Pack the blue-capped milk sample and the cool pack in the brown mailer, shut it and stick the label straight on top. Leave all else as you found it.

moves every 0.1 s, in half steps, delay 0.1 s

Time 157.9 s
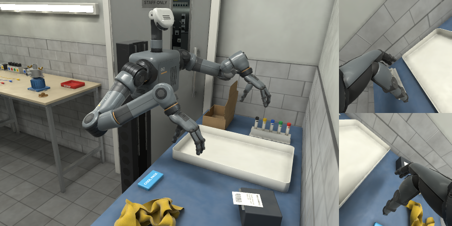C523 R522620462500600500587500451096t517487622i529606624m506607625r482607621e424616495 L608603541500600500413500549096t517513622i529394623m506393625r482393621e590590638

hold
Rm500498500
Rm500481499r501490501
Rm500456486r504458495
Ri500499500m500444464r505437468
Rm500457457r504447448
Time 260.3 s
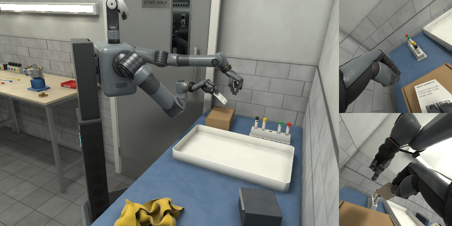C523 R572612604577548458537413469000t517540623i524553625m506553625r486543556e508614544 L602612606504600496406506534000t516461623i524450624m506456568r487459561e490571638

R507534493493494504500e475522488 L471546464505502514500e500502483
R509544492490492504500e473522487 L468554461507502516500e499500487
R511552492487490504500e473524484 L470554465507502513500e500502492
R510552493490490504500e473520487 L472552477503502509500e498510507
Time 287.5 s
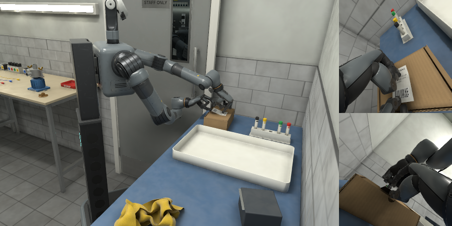C523 R568635606582545465542411483019t517529623i525565625m506565625r487540567e494624542 L586639598493599513402491517000t524457581i523456623m506456575r487460567e488578641

R501504501
R500504503 Li502476506
Li502477506
R504504502 Li502478506
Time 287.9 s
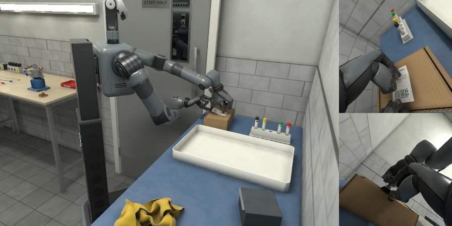C523 R567635607582545465542411483019t517529623i525565625m506565625r487540567e493624542 L586639598493599513402491517000t524456581i523456623m506456575r487460567e488578641

hold
Li502477506
hold
Li502476506
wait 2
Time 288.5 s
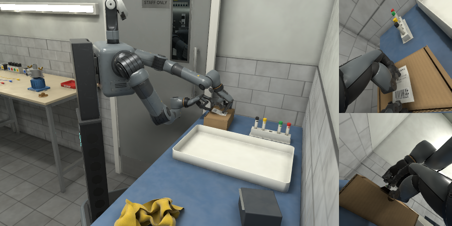C523 R567635607582545465542411483019t517529623i525565625m506565625r487540567e493625542 L586639598493599513402491517000t524456581i523455623m506456575r487460567e488578641

R510508499 Li502477505
Li502477505
R510506499 Li502476505
Li502475505
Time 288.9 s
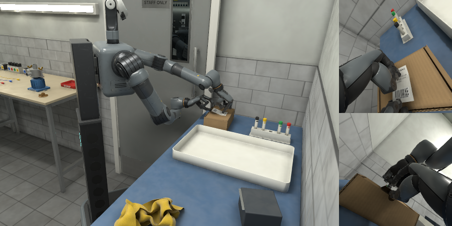C523 R567636607582545465542411483019t517529623i525565625m506565625r487540567e493624542 L586639598493599513402491517000t524456581i523455623m506456575r487460567e488578641

hold
R506504500 Li502474505
R498502504
R486500511
R470502518
R457508525 L506524500500498500500
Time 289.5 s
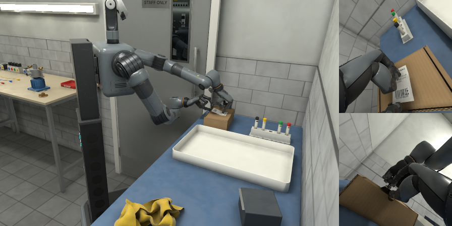C523 R565635608582545465542411483019t517529623i525565625m506565625r487540567e493625543 L586639598493599513402491517000t524456581i523455623m506456575r487460567e488578641

R460524522 Li502474505
R473542515
R489554508
R503560503 L501526501
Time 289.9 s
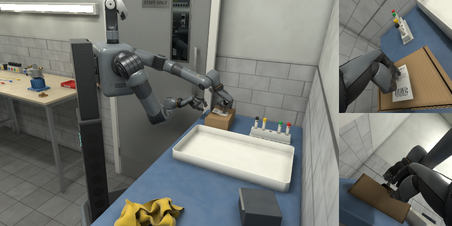C523 R556639612582545465542411483019t517529623i525565625m506565625r487540567e488626547 L586639598494599513402492517000t524456581i524451624m506456575r487460567e488578641

R516552496 Li502478504
R524536491 Li502479504
R524522491 L504524502
R521514493 Li502480504
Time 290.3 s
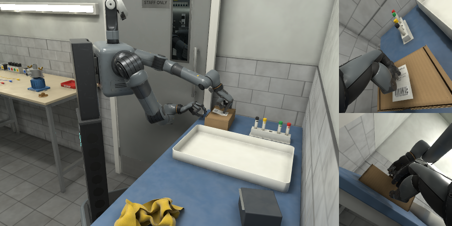C523 R558649612582545465542411483019t517529623i525565625m506565625r487540567e486626549 L586638598494599513402492517000t524456581i524451625m506456575r487460567e488578641

R514508497
Li502481504
R506504500 L501524501
hold
hold
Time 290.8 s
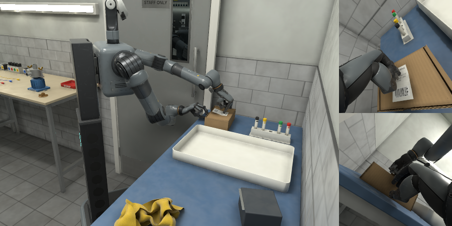C523 R560651611582545465542411483019t517529623i525565625m506565625r487540567e487626549 L586638598494599513402492516000t524456581i524451624m506456575r487460567e488578641

L500520503500500500500i502482503
L498514504497500494500
L494512506495500489500
L491510508495500486500i501486502
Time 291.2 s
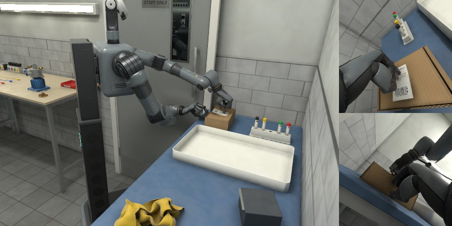C523 R560651611582545465542411483019t517529623i525565625m506565625r487540567e487626549 L586638598498599511402496517000t524456581i524448625m506456575r487460567e487578644

L487510510496498487500i501487502
L483510511496498490500i501491501
L479510512497500494500i501494500
L477512514499500496500i500498500
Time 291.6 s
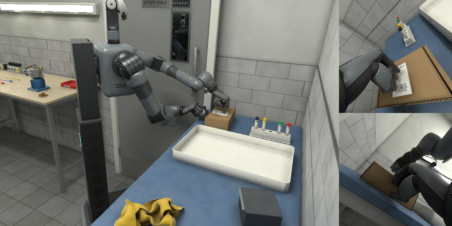C523 R560651611582546465542411483019t517529623i525565625m506565625r487540567e487626549 L583638599508599507402506517000t524456581i525439627m506456575r487460567e484582654

L477512514i500501499
L476512512i500503499
L477512511i500504499
L477512511i500505498
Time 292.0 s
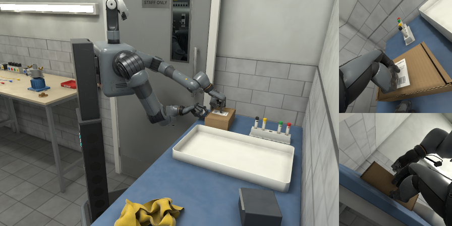C523 R560651611582545465542411483019t517529623i525565625m506565625r487540567e487626549 L579639601510599507402509517000t524456581i525440627m506456575r487460567e481584660

L479514512500500503500i500504499
Ri500501500 L479514512i500505498
L479514512i500505498
L483514511
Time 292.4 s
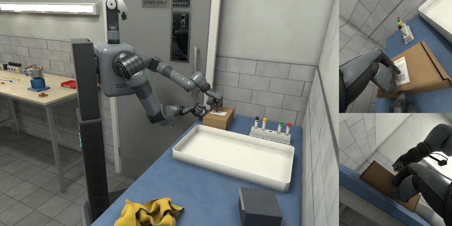C523 R560651611582545465542411483019t517529623i525564625m506565625r487540567e487626549 L574639603510599506402509517000t524456581i524448625m506456575r487460567e478585665

L487510510i500503499
L489510505
L491510505i500503499
Ri500501500 L496512504i500503499
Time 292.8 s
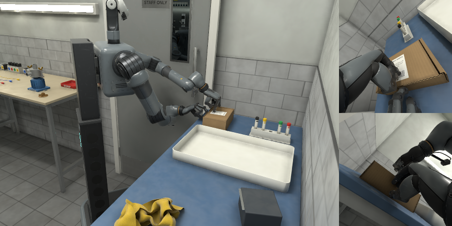C523 R560651611582545465542411483019t517529623i525564625m506564624r487540567e487626549 L572639604510599506402509517000t524456581i524451624m506456575r487460567e477585667

hold
Li500503499
Rm500501500 Li500504499
Ri500502500
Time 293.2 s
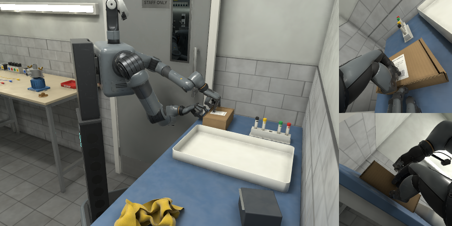C523 R560651611582545465542411483019t517529623i525565624m506564624r487540567e487626549 L572639605510599506402509517000t524456581i524452624m506456575r487460567e476586667

Li500504498
Li500504498
R493496504t500494500i501508500m500507500 L497498503i500504498
R474488511t500488500i501515500m500515500 L497474503i500501500
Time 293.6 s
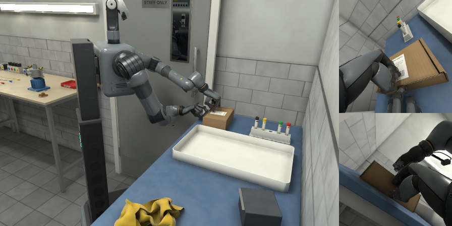C523 R560651611582545465542411483020t517529623i525566624m506565624r487540567e487626549 L572639605509599506402508517000t524456581i523455623m506456575r487460567e476586667

R453480509500496500500t500484500i501516500m500516500 L498440510
R435472496500492500500i501509500m500510500 L495418521i500498501
R425472480500488500500 L492410530i500499500e495456532
R426474469501484499500t500498500 L492408535e492452535
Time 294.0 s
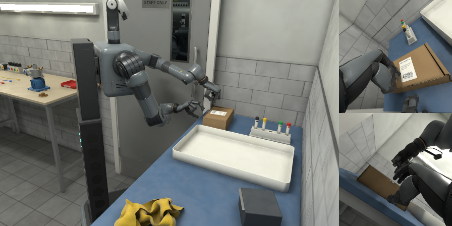C523 R549646611583546469543411485051t517514624i527581624m506581624r487540567e484628545 L571626608509599506402508517000t524456581i523453624m506456575r487460567e476581671

R433478465501484499500 L492416538e491454534
R444482471499488499500 L494430534i500499500
R459488481499492499500 L497446525
R475492488500494500500e479502476 L497466517
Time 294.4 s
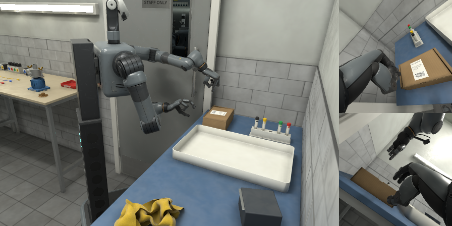C523 R536642605586546478545411489052t516513624i527581624m506581624r487540567e480631530 L569611615509599507402508517000t524457581i523453624m506456575r487460567e474572678

R487496493e479502487 L498482507
Re490502496 L500494503
hold
hold
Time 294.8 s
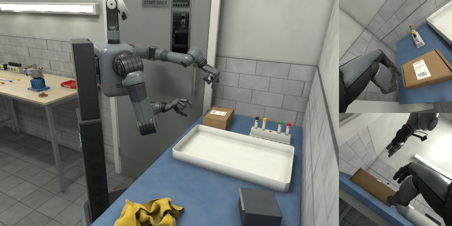C523 R533641604586546480545411491052t517513624i527581624m506581624r487540567e477632527 L569606617509599507402508517000t524457581i523453624m506456575r487460567e473569679

R500500500
hold
hold
R497498500
R494496500 L499500499
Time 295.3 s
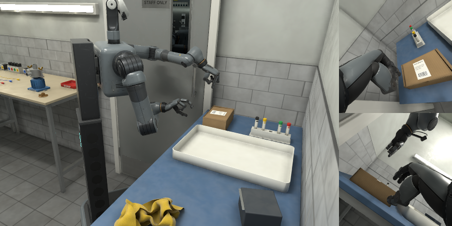C523 R533641604587546480545411490052t517513624i527581624m506581624r487540567e477632527 L569606617509599507402508517000t524457581i523453624m506456575r487460567e474569679

hold
hold
L499500501
Lt500499503i500495502m500500501
Lt499502518i501484504m500499513r500501505
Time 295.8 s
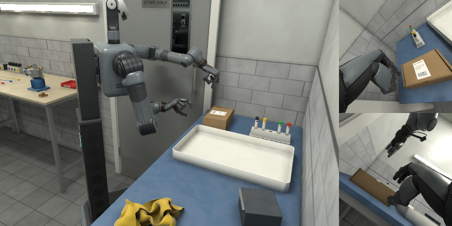C523 R532641604586546480545411490052t517513624i527581624m506581624r487540567e477632527 L568606617509599507402508517000t524457581i523453624m506456575r487460567e473569679

Lt496520538i503464505m500488533r500497528
Lt494549539i504454501m500458546r498469551
Lt495553524i504457497m500445535r496441548
Lt497536506i503473495m500454516r495442527
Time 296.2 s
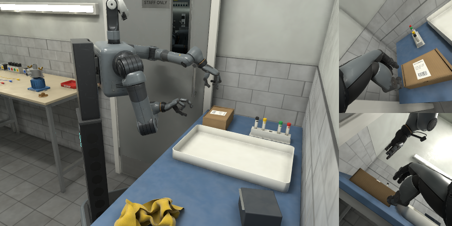C523 R532641604586546480545411490052t517513624i527581624m506581624r487540567e477632527 L568606617509599507402508517023t520473617i526423629m506445608r487457596e473569679

Lt499516498i501486496m500476502r497464505
Lt500506498m500487500r498484498
Lt500504499m500492500r499491498
hold
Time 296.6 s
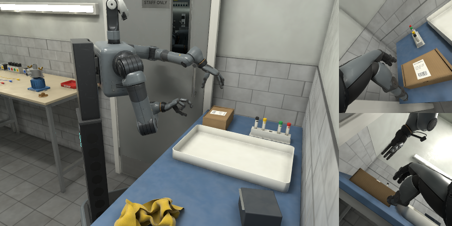C523 R532641604586546480545411490052t517513624i527581624m506581624r487540567e477632527 L569606617509599507402508517096t517511622i529396624m506396625r482397622e473569679

hold
hold
hold
hold
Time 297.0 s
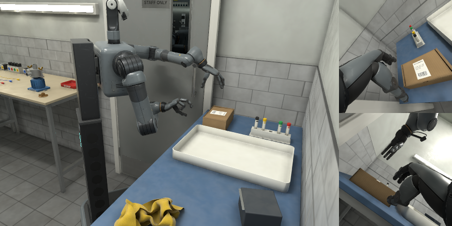C523 R532641604586546480545411490052t517513624i527581624m506581624r487540567e477632527 L569606617509599507402508517096t517513622i529396624m506393625r482393621e473569679

hold
hold
hold
hold
